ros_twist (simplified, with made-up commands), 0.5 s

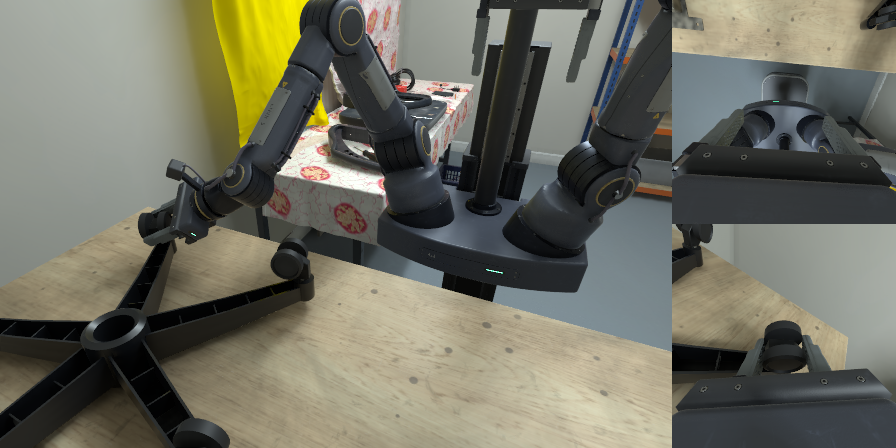R 513 -542 74, 26 -85 -46, -80 -46 40, 49. L 308 30 361, 0 0 -100, 0 -100 0, 110. Camera 933 47 463, -77 -38 -52, -43 90 -1

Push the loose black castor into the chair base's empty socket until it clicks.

right_twist: {linear: {x: 0.008, y: 0.006, z: 0.029}, angular: {x: -0.07, y: 0.12, z: 0.00}}
right_gripper: {position: 0.039}
left_twist: {linear: {x: 0.000, y: 0.000, z: 0.000}, angular: {x: 0.00, y: 0.00, z: 0.00}}
left_gripper: {position: 0.110}
